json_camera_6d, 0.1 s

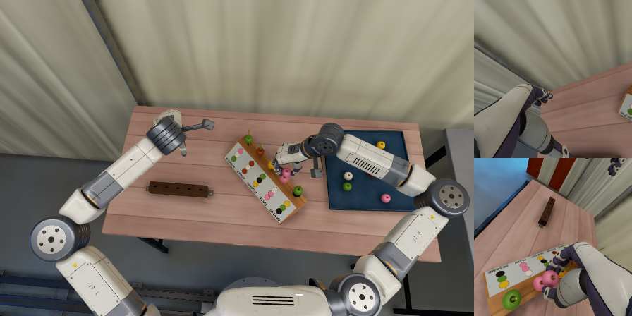R 165 45 1058, 7 53 84, -97 -18 19, 24, tips 15 26 125, 24 65 126, 6 66 125, -10 43 56, -22 42 51. L -172 -68 960, 2 41 91, 25 88 -40, 96, tips 15 12 123, 21 -106 124, 4 -106 125, -13 -107 122, -28 -104 102. Base. Camera 1151, -2 -41 -91
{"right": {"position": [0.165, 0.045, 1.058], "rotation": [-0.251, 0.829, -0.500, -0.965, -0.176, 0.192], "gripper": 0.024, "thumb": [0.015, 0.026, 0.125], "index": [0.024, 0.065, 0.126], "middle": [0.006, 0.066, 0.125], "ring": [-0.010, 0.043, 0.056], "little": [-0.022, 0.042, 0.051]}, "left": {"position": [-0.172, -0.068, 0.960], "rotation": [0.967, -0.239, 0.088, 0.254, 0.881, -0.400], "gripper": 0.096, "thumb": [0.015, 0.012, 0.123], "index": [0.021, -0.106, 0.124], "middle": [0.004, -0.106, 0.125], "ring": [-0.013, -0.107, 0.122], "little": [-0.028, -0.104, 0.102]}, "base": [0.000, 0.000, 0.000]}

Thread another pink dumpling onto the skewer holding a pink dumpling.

{"right": {"position": [0.165, 0.057, 1.082], "rotation": [-0.250, 0.830, -0.499, -0.966, -0.176, 0.191], "gripper": 0.009, "thumb": [0.016, 0.037, 0.122], "index": [0.023, 0.060, 0.124], "middle": [0.006, 0.062, 0.124], "ring": [-0.010, 0.042, 0.056], "little": [-0.022, 0.042, 0.051]}, "left": {"position": [-0.172, -0.068, 0.960], "rotation": [0.967, -0.239, 0.088, 0.254, 0.881, -0.400], "gripper": 0.096, "thumb": [0.015, 0.012, 0.123], "index": [0.021, -0.106, 0.124], "middle": [0.004, -0.106, 0.125], "ring": [-0.013, -0.107, 0.122], "little": [-0.028, -0.104, 0.102]}, "base": [0.000, 0.000, 0.000]}
